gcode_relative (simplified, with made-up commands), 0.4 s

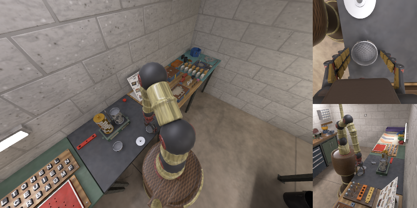R 346 -162 38, -1 1 -100, 100 0 -1, 96. Base. Camera 25 131 961, 40 -47 -79, -77 -64 0

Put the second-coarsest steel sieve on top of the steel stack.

G91 G1 X-0.8 Y0.3 Z-1.2 A0.0 B0.0 C0.0 S69.0
